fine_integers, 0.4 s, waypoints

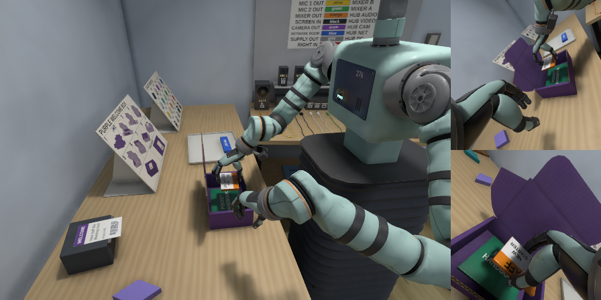R 441 -2 106, 0 0 -100, 100 -5 0, 53, tips 12 5 105, 17 70 105, 4 71 105. L 417 233 156, 6 -19 -98, -66 73 -18, 27, tips 12 -19 105, 17 -59 105, 4 -59 105. Base. Camera 509 669 590, -8 -87 -48, -99 10 -2
44066,-189,10564,22716,21656,23,5296,1207,479,10466,1744,6987,10538,382,7083,10505,41712,23260,15590,11132,-29042,3109,2702,1221,-1932,10480,1744,-5912,10549,353,-5876,10522,0,0,0

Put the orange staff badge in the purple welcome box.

44920,-237,4152,22007,22420,37,3799,1326,2383,10323,1778,5933,10445,391,6622,10470,41753,23303,15553,11131,-29032,3122,2726,1236,-1941,10482,1784,-5901,10549,350,-5910,10586,11,-1,0
